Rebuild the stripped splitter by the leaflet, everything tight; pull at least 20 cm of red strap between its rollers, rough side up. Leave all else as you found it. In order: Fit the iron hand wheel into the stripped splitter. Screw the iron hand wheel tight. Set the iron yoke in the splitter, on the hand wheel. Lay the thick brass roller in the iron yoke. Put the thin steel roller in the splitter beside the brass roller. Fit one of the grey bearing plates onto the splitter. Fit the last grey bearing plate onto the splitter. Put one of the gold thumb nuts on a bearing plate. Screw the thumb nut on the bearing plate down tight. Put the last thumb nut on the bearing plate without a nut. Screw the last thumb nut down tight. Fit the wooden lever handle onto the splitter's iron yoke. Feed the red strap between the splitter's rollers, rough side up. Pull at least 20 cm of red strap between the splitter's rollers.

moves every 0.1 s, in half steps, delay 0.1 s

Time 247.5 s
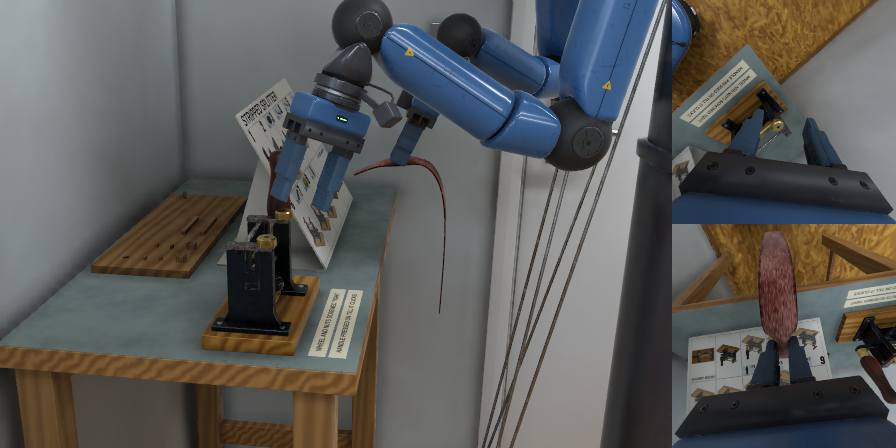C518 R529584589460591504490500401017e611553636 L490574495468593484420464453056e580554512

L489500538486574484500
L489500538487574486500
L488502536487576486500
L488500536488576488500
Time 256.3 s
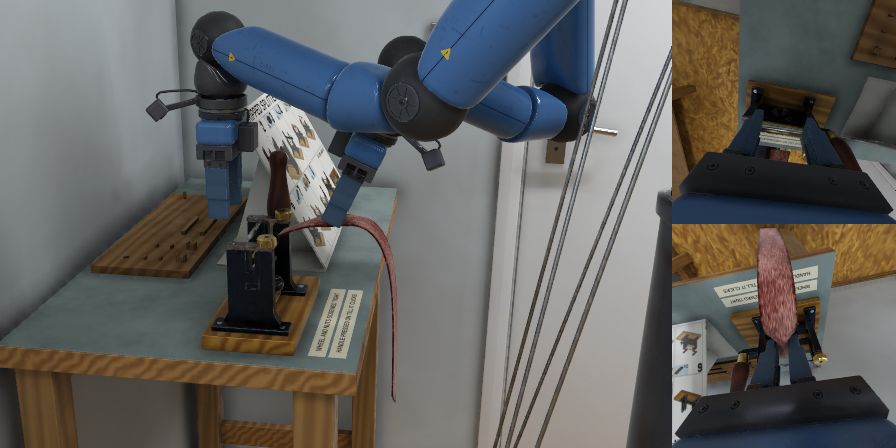C518 R501586513460591505486500401017e588554552 L463585518500600500514500599056e526535469

hold
hold
hold
hold
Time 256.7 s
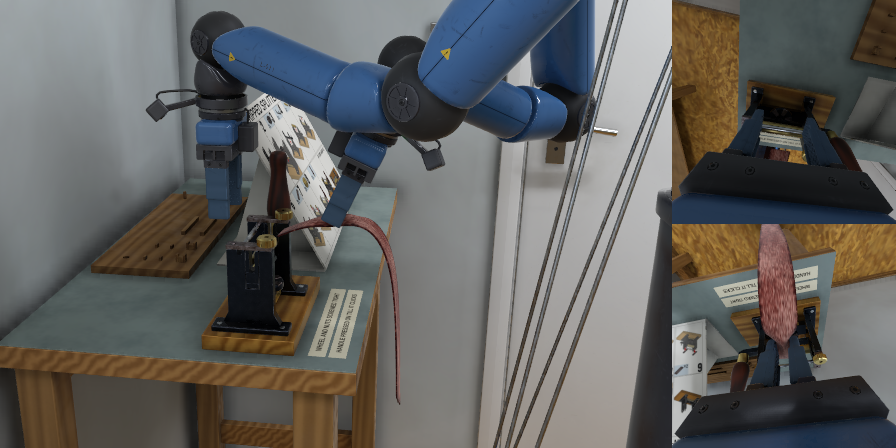C518 R501586513460591505486500401017e588554552 L463585518500600500514500599056e526535469

hold
hold
hold
hold
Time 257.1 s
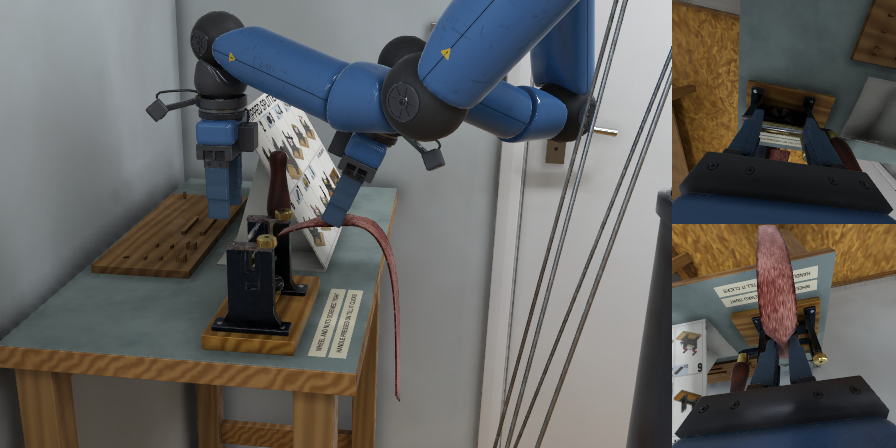C518 R501586513460591505486500401017e588554552 L463585518500600500514500599056e526535469

hold
hold
hold
hold
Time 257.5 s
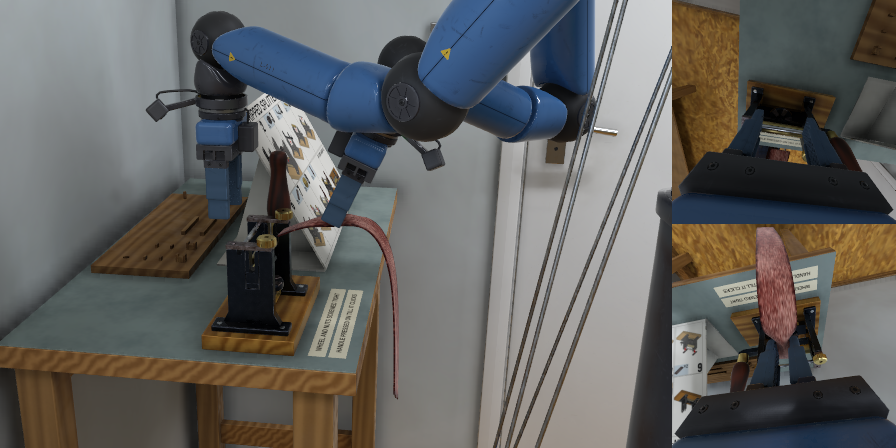C518 R501586513460591505486500401017e588554552 L463585518500600500514500599056e526535469

hold
hold
hold
hold
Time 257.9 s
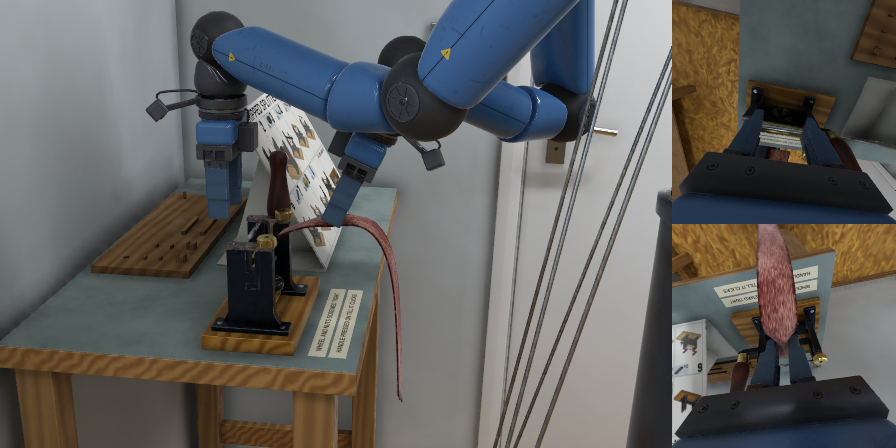C518 R501586513460591505486500401017e588554552 L463585518500600500514500599056e526535469

hold
hold
hold
hold
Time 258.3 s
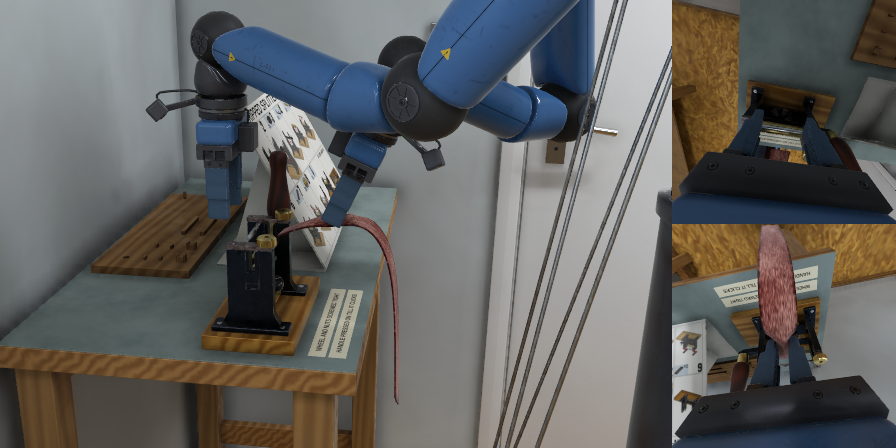C518 R501586513460591505486500401017e588554552 L463585518500600500514500599056e526535469

hold
hold
hold
hold
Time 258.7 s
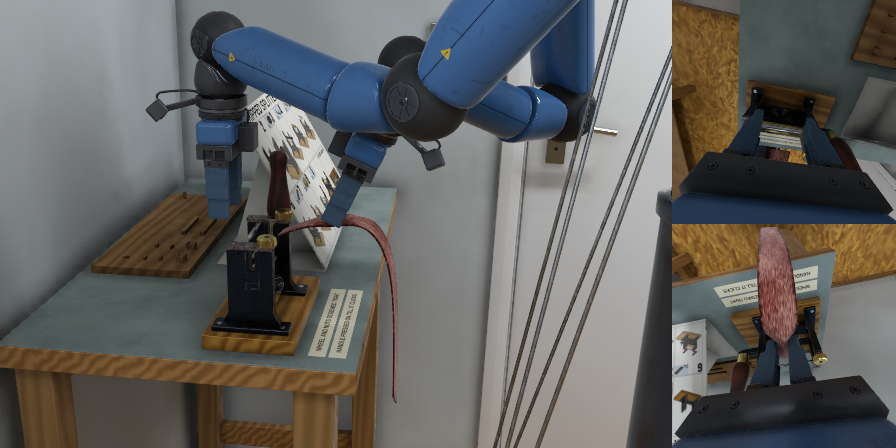C518 R501586513460591505486500401017e588554552 L463585518500600500514500599056e526535469

hold
hold
hold
hold
